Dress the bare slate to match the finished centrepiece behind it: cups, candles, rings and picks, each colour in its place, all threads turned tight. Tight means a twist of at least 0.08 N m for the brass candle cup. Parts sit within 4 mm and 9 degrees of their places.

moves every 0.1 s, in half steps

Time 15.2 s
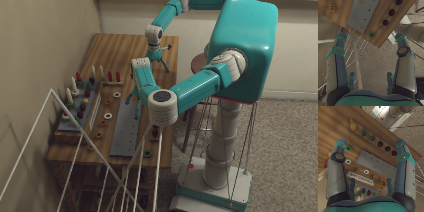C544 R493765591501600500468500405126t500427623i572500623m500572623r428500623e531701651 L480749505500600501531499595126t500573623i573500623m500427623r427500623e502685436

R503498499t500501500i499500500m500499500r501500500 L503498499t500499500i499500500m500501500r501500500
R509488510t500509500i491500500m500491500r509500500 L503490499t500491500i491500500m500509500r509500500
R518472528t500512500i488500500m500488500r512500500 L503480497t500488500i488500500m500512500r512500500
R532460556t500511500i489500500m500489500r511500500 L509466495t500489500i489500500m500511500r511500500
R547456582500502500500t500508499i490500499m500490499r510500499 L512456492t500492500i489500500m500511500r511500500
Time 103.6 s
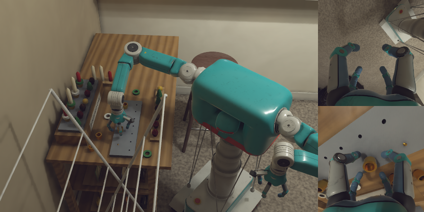C544 R446822538500600500402501479064t500462623i538500623m500539623r461500623e465750606 L607783423500600500426500568070t500542623i541500623m500459623r458500623e676747411

R467450490500482500500
R436444481499468502500
R415458474499456502500
R407482472500452500500
R425506476500460500500
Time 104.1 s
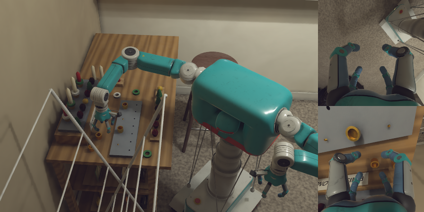C544 R427813532501600500415501447064t500462623i538500623m500539623r461500623e462752597 L607783423500600500426500568070t500542623i541500623m500459623r458500623e676747411

R454524486499476502500
R478522495499488502500
R494510499
hold
hold
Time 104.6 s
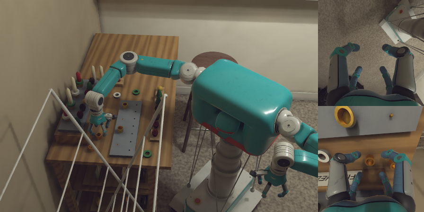C544 R423817531500600500420500440064t500461623i538500623m500539623r461500623e460756592 L607783423500600500426500568070t500542623i541500623m500459623r458500623e676747411

R502500501
R502512501
R502528501
R500538500
R499542502
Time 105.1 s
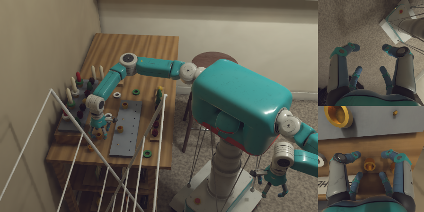C544 R423824531500600500420500440064t500461623i538500623m500539623r461500623e460758592 L607783423500600500426500568070t500542623i541500623m500459623r458500623e676747411

R499536502
R502524501
R502510501
R502502501
hold
hold
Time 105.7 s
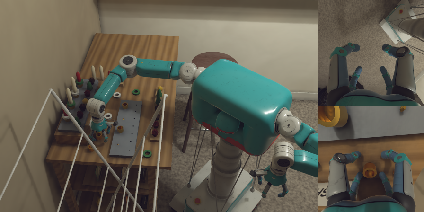C544 R423829531500600500420500440064t500461623i538500623m500539623r461500623e460761591 L607783423500600500426500568070t500542623i541500623m500459623r459500623e676747411

Rt500504500i496500500m500496500r504500500
Rt500512500i488500500m500489500r512500500
Rm500489500
Rt500512500i489500500m500489500r511500500
Rt500510500i489500500m500489500r499500500
Rt500504500i496500500m500496500r496500500
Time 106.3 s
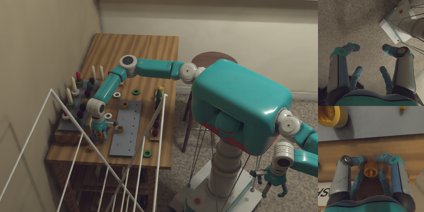C544 R423829531500600500420500440037t500477623i525500623m500527623r471500623e460761591 L607783423500600500426500568070t500542623i541500623m500459623r459500623e676747411

Rt500504500i495500500m500502500
Rt500501499i498500499m500497499r505500499
Rt500507497i489500496m500488496r515500496
Rt500513494i481500491m500478491r524500492
Rt500515492i478500487m500475487r527500488
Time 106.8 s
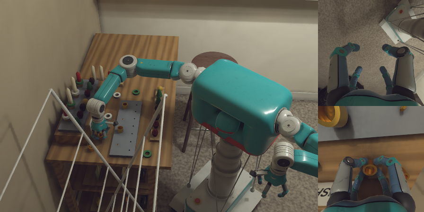C544 R423829531500600500420500440025t500483621i515500620m500521622r475500622e460761591 L607783423500600500426500568070t500542623i541500623m500459623r458500623e676747411

Rt500511495i487500493m500481491r519500492
R502494501499498502500t500507497i492500496m500485493r516500494
R508476497499484502500t500507497
R515456491500466500500e501476503
R527454484502442501500
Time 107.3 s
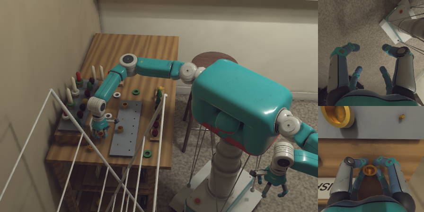C544 R424825530500600499428500431024t500483621i514500620m500521622r475500622e460759592 L607783423500600500426500568070t500542623i541500623m500459623r458500623e676747411

R536460479502422501500t500509495i491500495m500484492r517500492
R538468478500414500500t500510495i489500494m499481491r520500491
R539472476500412500500t500512494i486500493m499479489r522500490
R541476477500412500500t500512493i485500492m499478488r523500489
R539478476500412500500m499478488
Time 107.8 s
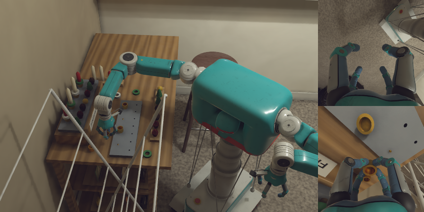C544 R434817523500600500498500400024t500484621i514500620m500521622r475500622e460756591 L607783423500600500426500568070t500542623i541500623m500459623r458500623e676747411

R539482476500412500500i486500492m499478488e498492490
R539486476500414500500m499477488
R537490477500420500500
R532496481500430500500
R520498489500458500500
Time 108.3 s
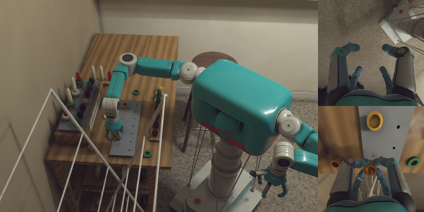C544 R444815517500600500568500427023t500484621i514500620m500521622r475500622e459756588 L607783423500600500427500568070t500542623i541500623m500459623r458500623e676747411

hold
R502496501500498500500m499477488
Rm499477488
R501500503m499477488
R504508506m498477488
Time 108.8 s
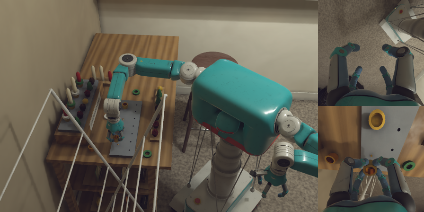C544 R445815517501600500573500431023t500484621i514500620m500521622r475500622e459756587 L607783423500600500426500568070t500542623i541500623m500459623r459500623e676747411

R507518510i486501493m498477488
R507524510i486501492m498477487r524501488
R504526506i487501492m498477487r524501488
R501524503i487501492m498477487r524501488
R500518500i487501493m498477488r524501488
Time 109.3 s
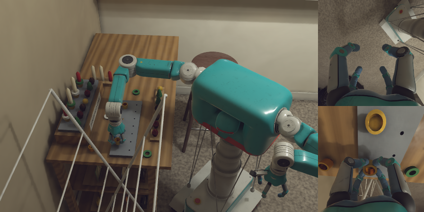C544 R446822518501600500573500431023t500484621i514500620m500521622r475500622e459759589 L607783423500600500426500568070t500542623i541500623m500459623r458500623e676747411

R500510500i487501493m498477488r524501488
Ri487501493m498477488r524501488
Ri487501493m498477487r524501488
Rt500511494i487501493m498477487r524501488
R501496503500504500500i487501493m498477487r524501488
R502498501500520500500i487501493m498477487r524501488
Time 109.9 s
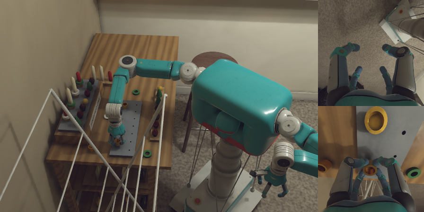C544 R446823518501600500572499431023t500484621i514500620m500521622r475500622e459760588 L607783423500600500426500568070t500542623i541500623m500459623r458500623e676747411

R504500502500538500500i487501493m497477487r524501488
R504500502500556500500i487501493m497477487r524501488
R504502500500570500500i487501493m497477487r524501488
R503502499500574500500i487501493m497477487r524501488
R503500499500574500500i487501493m497477487r524501488
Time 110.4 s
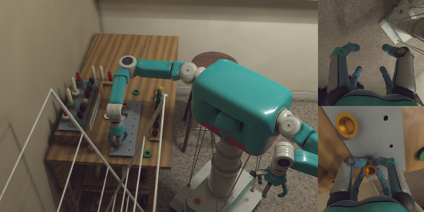C544 R447824517500600500527500404023t500484621i514500620m500521622r475500622e459760588 L607783423500600500426500568070t500542623i541500623m500459623r458500623e676747411

R503500499501576498500i487502493m497477487r524502488
R503500499501576498500i487502493m497477487r524502488
R501500498500576500500i487502493m497477487r524502488
R501500498500574500500i487502493m497477487r524502488
R501500498500574500500i487502493m497477487r524502488
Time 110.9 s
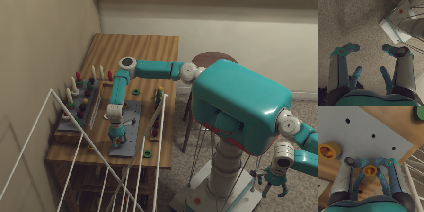C544 R447824516500600500458500409023t500484621i514500620m500521622r475500622e459761587 L607783423500600500426500568070t500542623i541500623m500459623r458500623e676747411

R499500497500576500500t499511494i487502494m497477487r524502488
R499500497501576498500t499511494i488502494m497477487r524502488
R498500499499574497500t499511494i488502494m497477487r524502488
R498500499498574499500t499511494i487502493m497477487r524502487
R498500499500576500500t499511494i487502493m497477487r524502487
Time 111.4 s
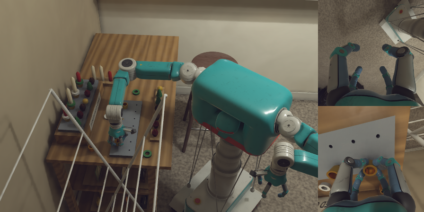C544 R447824515500600500409500458023t500484621i514500620m500521622r475500622e459763586 L607783423500600500426500568070t500542623i541500623m500459623r458500623e676747411

R496500498500576500500t499511494i487502493m497477487r524502488
R496500500500574500500t499511494i487502493m497477487r524502488
R496500500500574500500t499511494i488502494m497477487r524502488
R496500500501576498500t499511494i487502494m497477487r524502488
R497500503500574500500i488502494m497477487r524502488
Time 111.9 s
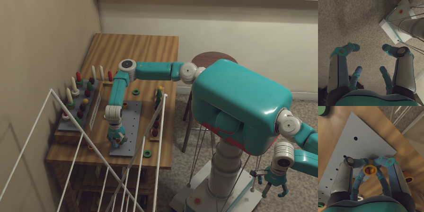C544 R446824515501600500404500527023t500484621i514500620m500521621r475500622e459764585 L607783423500600500426500568070t500542623i541500623m500459623r458500623e676747411

R497500503500574500500i488502493m496477487r524502487
R497500503500576500500i487502493m496477487r524502487
R497500503500574500500t499512494i488502493m496477487r524502487
R496500505500574500500i488502494m496477487r524502488
R496500505501574498500i488502494m496477487r524502488
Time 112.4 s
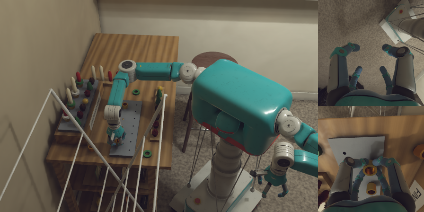C544 R445824515500600500444500583023t500484621i514500620m500521621r475500622e459765586 L607783423500600500426500568070t500542623i541500623m500459623r458500623e676747411

R498500505501576498500t499512494i488502494m496477487r524502487
R498500505500570500500t499512494i488502494m496477487r524502488
R498500504500544500500t499512494i488502494m496477487r524502487
Rt499512494i488502494m496477487r524502488
Rt499512494i488502494m496477487r524502488
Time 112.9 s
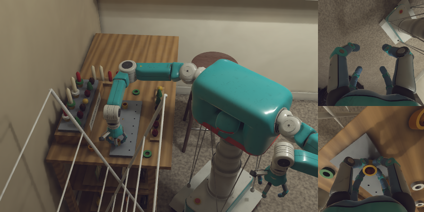C544 R444824516501600500488500599023t500484621i514500620m500521621r475500622e459766586 L607783423500600500426500568070t500542623i541500623m500459623r458500623e676747411

Rt499512494i488502494m496477487r524502488
R500498500500500500500t499512494i488502495m496477488r524502488
Rt499512494i488502494m496477487r524502487
Rt499511494i488502494m496477487r525502487
Rt499511494i488502494m496477487r524502487
Rt499511494i489502494m496477487r524502487
Rt499511494i489502494m496477487r524502487
Rt499511494i489502494m496477487r524502487
Rt499511494i489502494m496477487r524502487
Rt499511494i489502495m498478488r523502488
Rt500505498i495501498m498489496r512501496
R501500503500498500500t500499500i500500501m500500501r500500501
R500500504500494500500t500498500i502500500m500501500r499500500
R504502506500488500500t500497500i503500500m500502500r498500500
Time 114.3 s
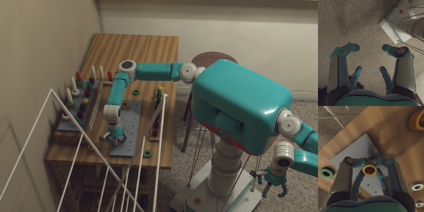C544 R444824516501600500487500599027t500482621i515500621m500522622r473500623e459766586 L607783423500600500426500568070t500542623i541500623m500459623r458500623e676747411

R506502507500458500500t500497499i504500499m500503499r497500499
R507498505500416500500t500492501i510500501m500507500r494500500
R505496504500390500500t500491501i513500502m500506501
R503498503497384501500t500491501r498500501
R502498501497382501500t500496501i506500502r502500501
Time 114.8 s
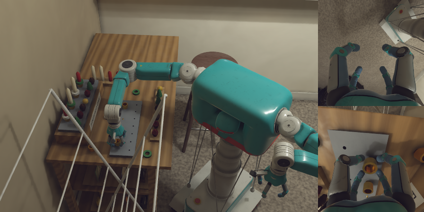C544 R445824517501600500422501563044t500471622i528500622m500528623r468500622e459766587 L607783423500600500426500568070t500542623i541500623m500459623r458500623e676747411

R503496499498382499500r502500501
R501496498500382500500m500501500e499492497
R500498500499382502500
R501498503498382499500
R501496503498380499500
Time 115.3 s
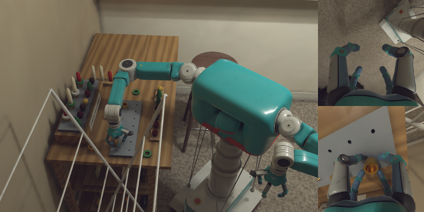C544 R445824517502600500409501458046t500470623i530500623m500529623r470500623e459765587 L607783423500600500426500568070t500542623i541500623m500459623r458500623e676747411

R500496500499380502500
R500498500499382502500
R502498501500382500500
R502498501500382500500e499492497
R502498501498380499500
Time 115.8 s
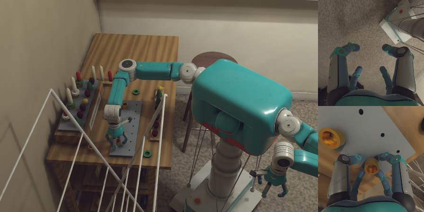C544 R445824517502600501498501400046t500470623i530500623m500530623r470500623e459764587 L607783423500600500426500568070t500542623i541500623m500459623r458500623e676747411

R500496500498382499500
R499498502499382502500
R500498500499382502500
R502496501499382502500
R502496501498382499500
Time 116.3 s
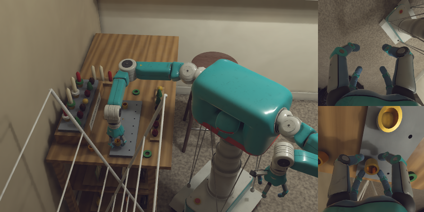C544 R445824516501600501589499454046t500470623i530500623m500530623r470500623e459764587 L607783423500600500426500568070t500542623i541500623m500459623r458500623e676747411

R501498503498382499500e499494497
R501498503499382502500
R500496500499382502500
R500496500498380499500
R502498501498382499500
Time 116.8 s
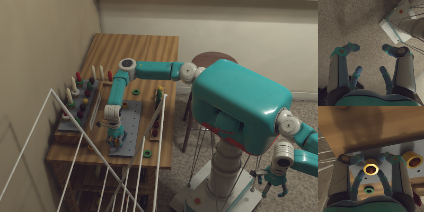C544 R445824516501600501581498559046t500470623i530500623m500530623r470500623e459763587 L607783423500600500426500568070t500542623i541500623m500459623r458500623e676747411

R501498503497382501500
R502496501499412502500
R500496500499460502500
R500498500500490500500
hold
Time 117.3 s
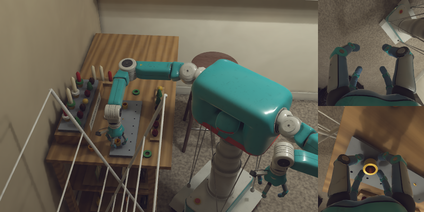C544 R445824517501600501531499595046t500470623i530500623m500530623r470500623e459763587 L607783423500600500426500568070t500542623i541500623m500459623r458500623e676747411

Ri499500500r501500500
Rt500509500i491500500m500491500r510500500
R502498501500502500500t500502500i496500499m500497500r504500499
R502498501500508500500t500508497i487500495m500488496r513500495
R502498501500514500500t500505500i495500500m500495500r506500500
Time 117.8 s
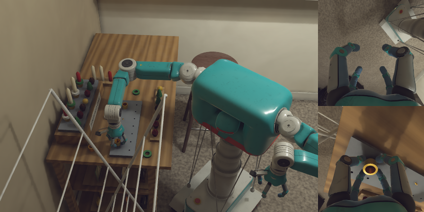C544 R445824517501600501535499594032t500476622i521500621m500522621r478500622e459763587 L607783423500600500426500568070t500542623i541500623m500459623r458500623e676747411

R500496500500540500500t500503501i498500501m500497501r500500501e500494500
R499496502500578500500t500501501i505500502m500504501r497500501
R499498502500602500500t500503499i495500498m500495498r507500497
R502498501500610500500t500509495i486500493m500485493r516500492
R502496501502610501500t500514492i477500488m500477488r525500487
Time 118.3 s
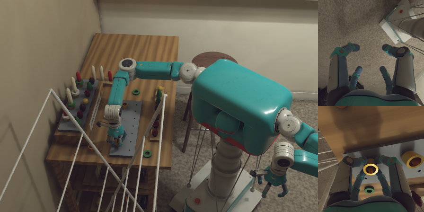C544 R445824517501600500592499539026t500480622i519500621m500520622r479500622e459763587 L607783423500600500426500568070t500542623i541500623m500459623r458500623e676747411

R499496502502610501500t500514493i479500489m500478488
R499496502500610500500t500513493e499496497
R499496502500610500500
R497494501500610500500
R497494501500610500500m500478488
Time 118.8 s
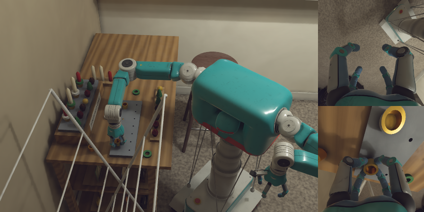C544 R446824517501600500581499442025t500481621i519500621m500520622r480500622e459763587 L607783423500600500427500568070t500542623i541500623m500459623r458500623e676747411

R497496501502610501500
R497496501502610501500
R497494501500612500500
R497494501500612500500e500498500
R497494501502610501500
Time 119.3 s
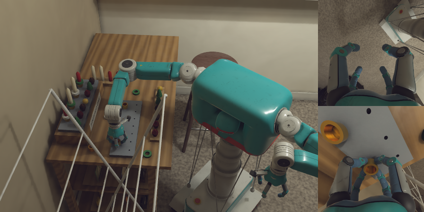C544 R446824516501600500491501400025t500481621i519500621m500520622r480500622e459764587 L607783423500600500426500568070t500542623i541500623m500459623r458500623e676747411

R497494503502610501500
R497494503500610500500
R497494503500610500500
R497494503500610500500e499496497
R497494503502612501500
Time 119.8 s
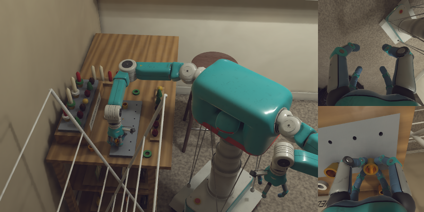C544 R446824516501600500410501456025t500480621i519500621m500519621r480500622e459765587 L607783423500600500427500568070t500542623i541500623m500459623r458500623e676747411

R498494504502610501500
R498494504500610500500
R498494504500610500500
R498494504502610501500
R498494504502610501500e499496497
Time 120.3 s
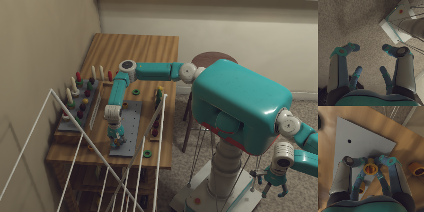C544 R445825516501600500416501554025t500480621i519500621m500519621r480500622e459766587 L607783423500600500426500568070t500542623i541500623m500459623r458500623e676747411

R498494504500610500500
R498494504500610500500
R498494504500610500500
R499494502500582500500
R499494502500538500500
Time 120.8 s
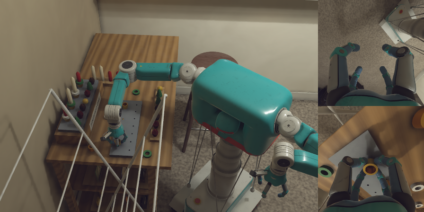C544 R445825516501600500488500599025t500480621i518500621m500519621r480500622e459766587 L607783423500600500426500568070t500542623i541500623m500459623r458500623e676747411

hold
hold
Rt500509496i486499493m500485493r516499493
R501494503500496500500t500503499i496500498m500495498r505500498
R501494503500492500500t500499500i501500500m500501500r499500500
R501494503500480500500t500498500i502500500m500502500r498500500
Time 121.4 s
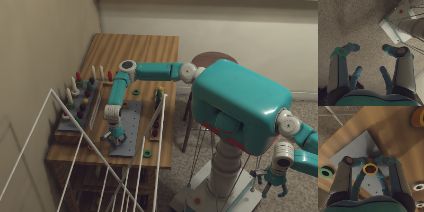C544 R445824516501600500487500599028t500479622i520500622m500520622r478500622e459766587 L607783423500600500426500568070t500542623i541500623m500459623r458500623e676747411

R502496501500442500500t500497500i503500500m500503500r497500500
R502496501499404502500t500496500i505500500m500505500r496500500
R502498501499386502500t500493500i509500501m500507501r494500500e499492497
R502498501500382500500t500494501m500507501
R502498501500380500500
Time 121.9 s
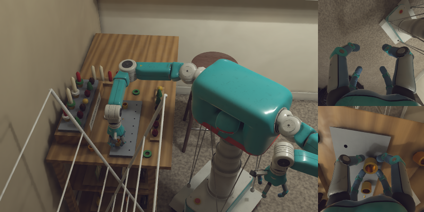C544 R445824516501600501418500557042t500472622i527500622m500527623r472500623e459765587 L607783423500600500426500568070t500542623i541500623m500459623r458500623e676747411

R502498501498380499500r498500501
R502498501498380499500
R502498501500382500500
R502498501500382500500m500501500e499494497
R500496500498380499500
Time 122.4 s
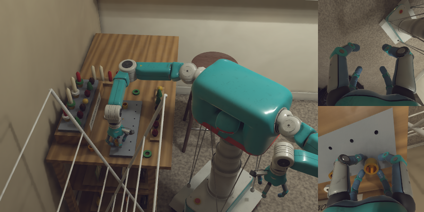C544 R446824516501600501413501451046t500470623i530500623m500530623r470500623e459765587 L607783423500600500426500568070t500542623i541500623m500459623r458500623e676747411

R499496502497380501500
R501496503499382502500
R502498501500382500500
R501498498500380500500
R500498500500380500500e499494497
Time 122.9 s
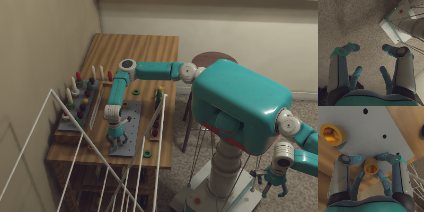C544 R445824516501600501507501400047t500470623i530500623m500530623r470500624e459765587 L607783423500600500426500568070t500542623i541500623m500459623r458500623e676747411

R502496501499382502500
R501496503497382501500
R501498503498380499500
R499498502500380500500
R500498500499380502500
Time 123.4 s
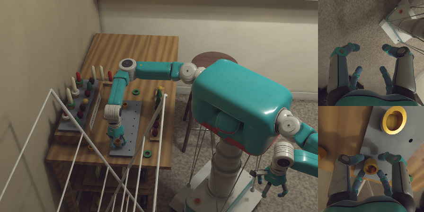C544 R445824517501600500593499462047t500470623i530500623m500530623r470500624e459764587 L607783423500600500426500568070t500542623i541500623m500459623r458500623e676747411

R502496501499382502500e499492497
R502496501500382500500
R500496500500380500500
R502498501498380499500
R501498503497382501500
